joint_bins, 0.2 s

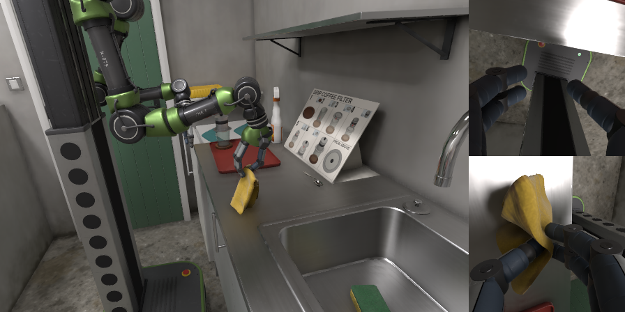R joints 13 0 108 6 -92 162, 428 -307 111, -38 -4 -93, -92 -11 38, 0, tips 0 -7 146, 12 7 147, -12 7 147. L joints -7 -33 128 38 -83 106, 263 130 83, 0 0 -100, 17 -99 0, 40, tips 0 29 146, 12 -28 147, -12 -28 147. Torso joints 816. Base. Camera 306 -1042 453, 12 92 -36, 99 -15 -6

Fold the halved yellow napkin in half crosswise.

124 139 106 128 145 130 0 128 128 128 128 128 128 128 128 128 128 128 128 128 128 128 81 128 128 128 128 128 128 128 128 128 128 128 128 128
